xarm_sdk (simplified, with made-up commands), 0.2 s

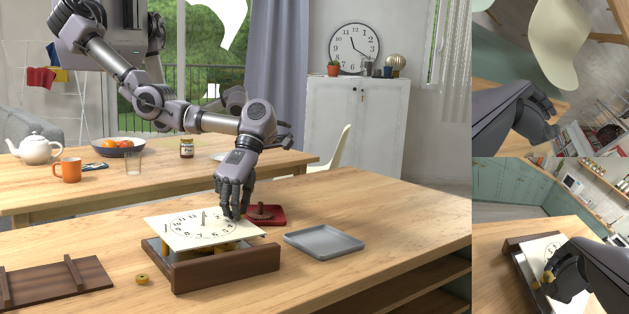R 605 -437 943, 0 0 -100, -25 -97 0, 17, tips 14 30 124, 22 63 125, 5 61 125, -12 43 56, -28 40 51. L 557 308 998, 84 55 4, -3 -2 100, 17, tips 15 -31 124, 22 -62 125, 5 -63 125, -12 -63 121, -32 -64 109. Base. Camera 891 -1374 1301, -29 93 -23, 95 31 2
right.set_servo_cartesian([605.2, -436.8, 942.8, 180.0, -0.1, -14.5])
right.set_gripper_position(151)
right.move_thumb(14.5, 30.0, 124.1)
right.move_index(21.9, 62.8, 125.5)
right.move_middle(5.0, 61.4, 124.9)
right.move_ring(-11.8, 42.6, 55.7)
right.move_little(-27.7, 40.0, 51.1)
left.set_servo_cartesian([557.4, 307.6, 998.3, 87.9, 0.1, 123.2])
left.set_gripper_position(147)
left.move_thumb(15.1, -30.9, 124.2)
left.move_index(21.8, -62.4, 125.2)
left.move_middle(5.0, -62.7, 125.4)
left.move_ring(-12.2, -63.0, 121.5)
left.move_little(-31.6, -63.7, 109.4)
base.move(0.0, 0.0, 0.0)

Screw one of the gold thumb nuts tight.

right.set_servo_cartesian([605.6, -435.7, 943.3, 180.0, 0.0, -13.7])
right.set_gripper_position(32)
right.move_thumb(14.5, 32.5, 123.6)
right.move_index(21.9, 60.4, 125.0)
right.move_middle(5.0, 60.4, 123.9)
right.move_ring(-11.7, 43.1, 55.7)
right.move_little(-27.6, 40.4, 51.2)
left.set_servo_cartesian([557.6, 308.0, 998.5, 87.9, 0.1, 123.2])
left.set_gripper_position(146)
left.move_thumb(15.1, -30.6, 124.3)
left.move_index(21.4, -62.4, 125.2)
left.move_middle(5.0, -63.5, 125.1)
left.move_ring(-11.9, -62.9, 121.5)
left.move_little(-31.9, -63.1, 108.9)
